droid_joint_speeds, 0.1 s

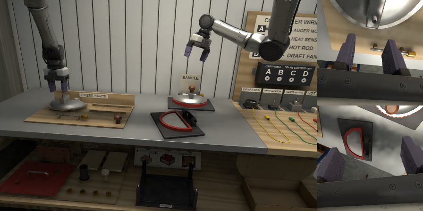R joints 24 18 -52 111 42 -98 36, 374 -17 288, -5 26 -96, 43 -86 -26, 94. L joints 8 76 -67 73 92 -30 -11, 224 643 122, 0 0 -100, -5 -100 0, 46. Torso joints 775. Base. Camera -750 158 433, 94 0 -35, 2 -100 5

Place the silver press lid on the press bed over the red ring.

[0.00, 0.00, 0.00, -0.02, -0.01, 0.02, -0.01, 0.00, 0.52, -0.47, -0.36, -0.67, 0.14, -0.08, -0.26, 0.51, 0.006, 0.000, 0.000, 0.00]
